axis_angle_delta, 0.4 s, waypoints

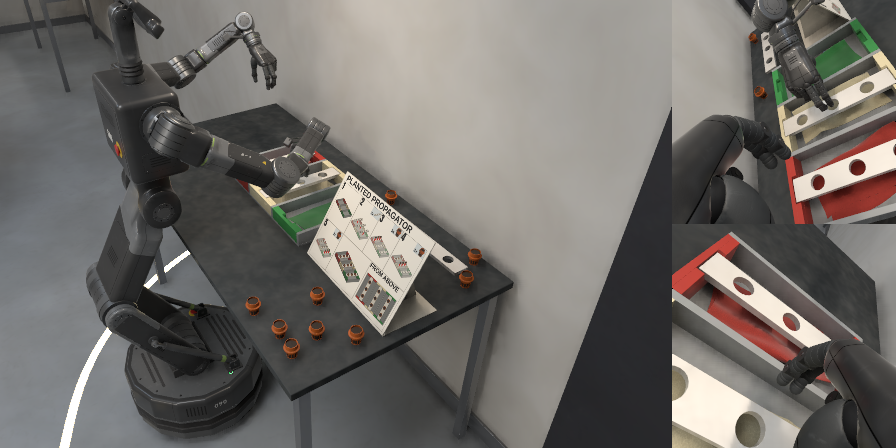R 511 1 109, 0 0 -100, 3 100 0, 68, tips 15 5 124, 23 88 126, 6 88 125, -10 40 66, -21 39 60. L 523 297 332, -1 0 -100, -20 98 0, 72, tips 15 -3 124, 24 -90 126, 6 -90 125, -10 -40 66, -21 -39 60. Base. Camera -346 -1575 1157, 44 68 -59, 84 -54 1

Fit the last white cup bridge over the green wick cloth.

right position: 0.4 -3.7 6.8; rotation: -0.01 0.02 -1.00 28.2; gripper: 6.8; thumb: 0.0 0.0 0.0; index: 0.0 0.0 0.0; middle: 0.0 0.0 0.1; ring: 0.0 0.0 0.0; little: -0.1 0.0 0.0
left position: 0.0 0.0 0.0; gripper: 7.2; thumb: 0.0 0.0 0.0; index: 0.0 -0.1 0.0; middle: 0.0 -0.1 0.0; ring: 0.0 0.0 0.0; little: 0.0 0.0 0.0
base: 0.0 0.0 0.0
